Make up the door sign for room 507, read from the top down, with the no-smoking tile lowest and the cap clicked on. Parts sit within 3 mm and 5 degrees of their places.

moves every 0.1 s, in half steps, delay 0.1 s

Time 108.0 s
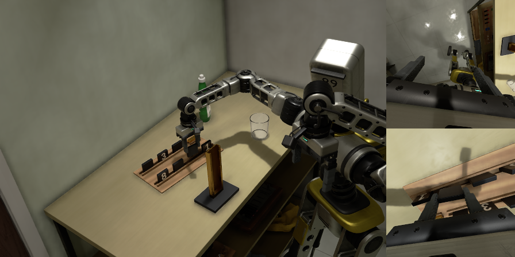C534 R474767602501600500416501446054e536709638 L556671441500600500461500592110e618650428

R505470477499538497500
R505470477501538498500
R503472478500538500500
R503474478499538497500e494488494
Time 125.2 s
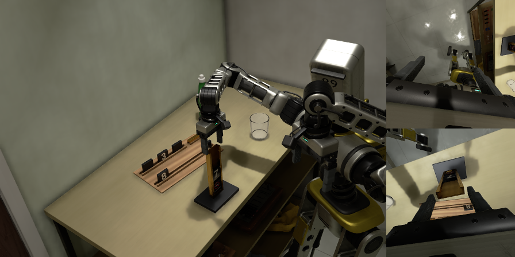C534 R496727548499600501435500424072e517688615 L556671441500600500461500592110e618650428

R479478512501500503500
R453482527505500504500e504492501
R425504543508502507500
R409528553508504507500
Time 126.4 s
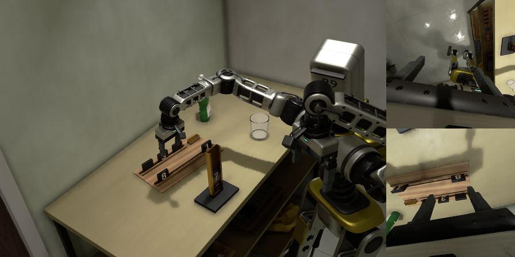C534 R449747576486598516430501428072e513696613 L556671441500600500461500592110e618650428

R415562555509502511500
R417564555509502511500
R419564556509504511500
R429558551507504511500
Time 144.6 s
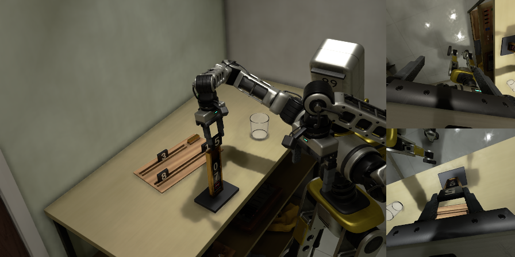C534 R501716545509599492435500424054e517685614 L556671441500600500461500592110e618650428

hold
hold
R489504507500500500506
R481510515
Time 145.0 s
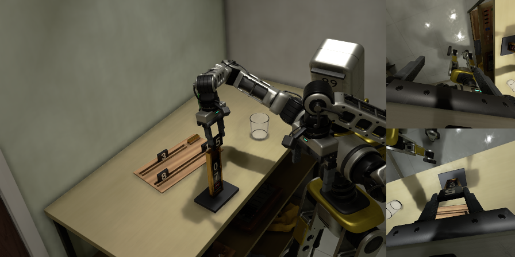C534 R500716545510599492435500424054e517685614 L556671441500600500461500592110e618650428

R480514517
R485514514501502503500
R491514508
R497516501
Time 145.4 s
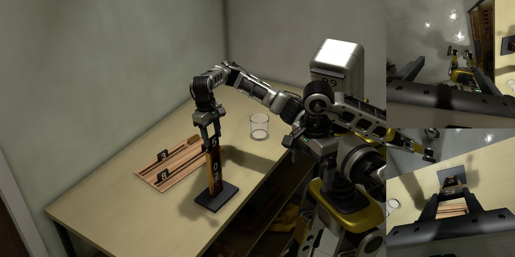C534 R497718548509599492434500425054e517688615 L556671441500600500461500592110e618650428

R500520500
R500526500
R498534499
R498532499
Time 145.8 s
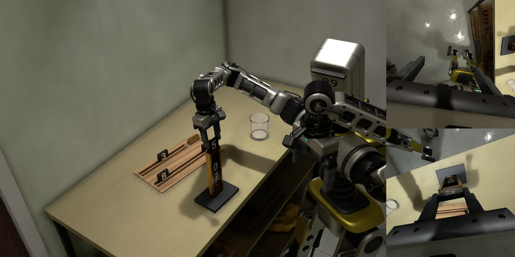C534 R497723548509599493434500425054e517690616 L556671441500600500461500592110e618650428

R501520498
R501508498
hold
hold
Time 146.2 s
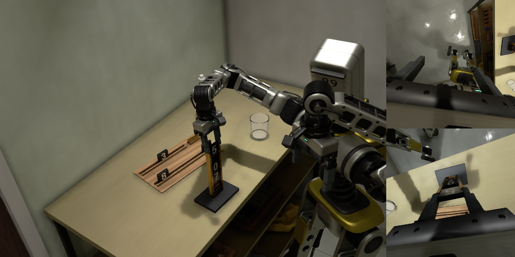C534 R497727548509599493434500425054e517691617 L556671441500600500461500592110e618650428

R498500499498500499528
hold
R498500499500500500500
hold
R498492506
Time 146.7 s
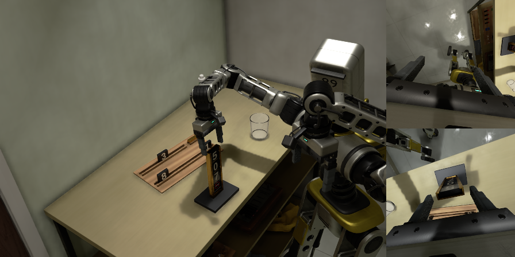C534 R496727548509599492434500425082e517691617 L556671441500600500461500592110e618650428

R491480516
R477486539
R462508566e521516532
R455530582501502503500e528528543
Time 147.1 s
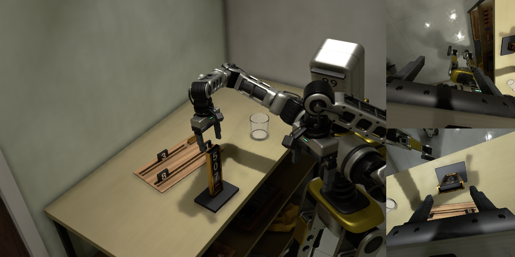C534 R493725553509599492434500425082e520693621 L556671441500600500461500592110e618650428

R455540586e530532543
R459548588e530534539
R462550586502502501500e529532534
R466552586e531532533
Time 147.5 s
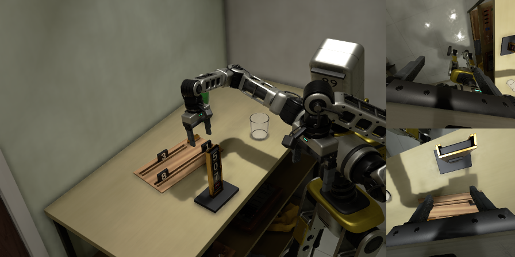C534 R484734572508599492433500425082e526700629 L556671441500600500461500592110e618650428

R471552585501502503500e529528528
R474554586501502503500e531524527
R476554587503504503500
R478552589
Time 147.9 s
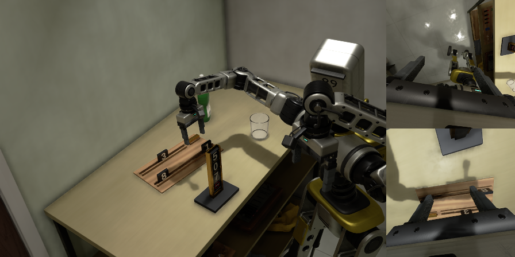C534 R477745590507600493432499427082e533705635 L556671441500600500461500592110e618650428

R481552591504502501500
R486552590503502503500
R490552589503504503500
R493552592503504503500
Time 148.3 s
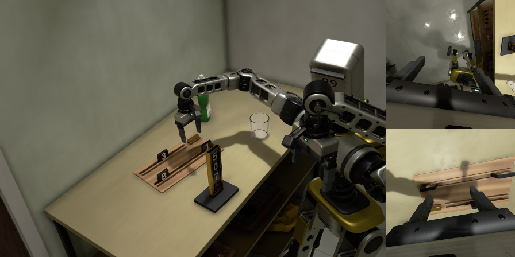C534 R474756610505600495431500428082e539709639 L556671441500600500461500592110e618650428

R497550594505504504500
R500550592504502506500
R502548593504502506500
R503542583505504504500
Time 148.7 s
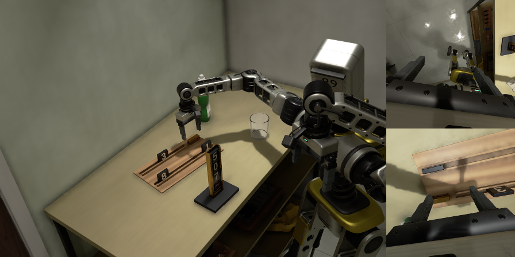C534 R473767630502600497429500429082e544712642 L556671441500600500461500592110e618650428

R503532564505504504500
R502520540
R501510517
hold
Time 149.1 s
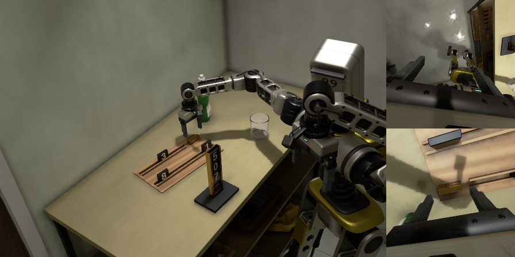C534 R474773642500600500428500431082e546713642 L556671441500600500461500592110e618650428

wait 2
R500498500
R500502500
R500520500
R499540497
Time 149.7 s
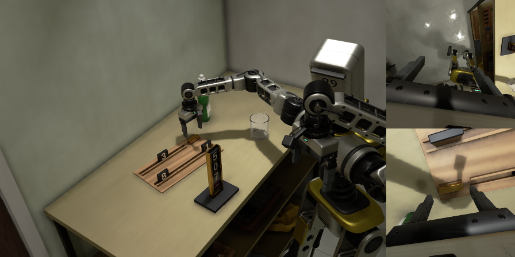C534 R474774642500600500428500431082e545713642 L556671441500600500461500592110e618650428

R499548497
R498542499
R500524500
hold
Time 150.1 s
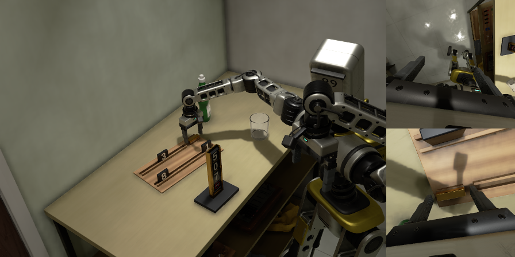C534 R474783642501600500428500431082e544713642 L556671441500600500461500592110e618650428

hold
hold
R500500500500500500460
R500500500500500500460
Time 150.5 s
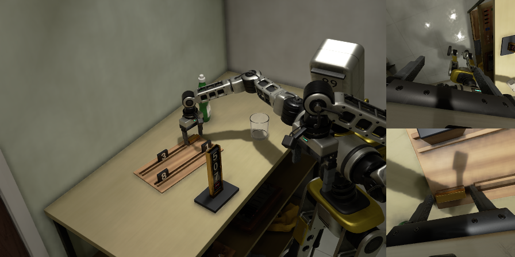C534 R474783641500600500428500431063e544713642 L556671441500600500461500592110e618650428

R500500500500500500460
R500500500500500500490
R500500500500500500490
R500500500500500500490
R500494500
R501472496
R503446490499500502500
